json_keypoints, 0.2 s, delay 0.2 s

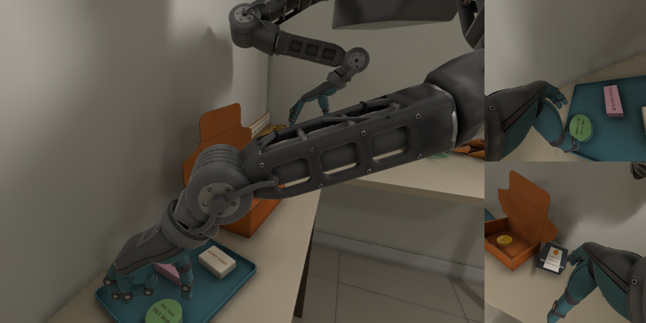R 133 -54 195, 6 12 -99, 89 -46 0, 96, tips 15 -12 123, 21 106 124, 4 106 125, -13 107 122. L 545 434 83, 0 0 -100, -99 16 0, 72, tips 15 -3 124, 24 -90 125, 6 -91 126, -10 -40 66. Base. Camera 454 733 419, -12 -91 -40, -99 13 0
{"right": {"points": [125.9, -68.5, 314.4, 81.3, -27.3, 195.8, 184.2, -80.7, 195.2], "thumb": [14.9, -12.0, 123.1], "index": [21.1, 105.6, 124.2], "middle": [3.9, 106.3, 125.3], "ring": [-12.5, 106.7, 121.6]}, "left": {"points": [544.9, 434.2, 202.5, 499.2, 441.7, 82.6, 590.3, 427.2, 82.5], "thumb": [14.8, -3.2, 124.4], "index": [23.6, -90.4, 125.3], "middle": [5.8, -90.7, 125.6], "ring": [-10.0, -40.0, 66.1]}, "base": [0.0, 0.0, 0.000]}

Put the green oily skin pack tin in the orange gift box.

{"right": {"points": [125.8, -68.6, 314.4, 81.2, -27.4, 195.8, 184.1, -80.9, 195.2]}, "left": {"points": [543.4, 432.5, 195.2, 497.4, 439.9, 75.3, 589.0, 425.4, 75.1], "thumb": [14.8, -3.3, 124.5], "index": [23.6, -91.1, 125.2], "middle": [5.8, -90.6, 125.6], "ring": [-10.0, -40.0, 66.2]}, "base": [-0.1, -0.2, 0.000]}
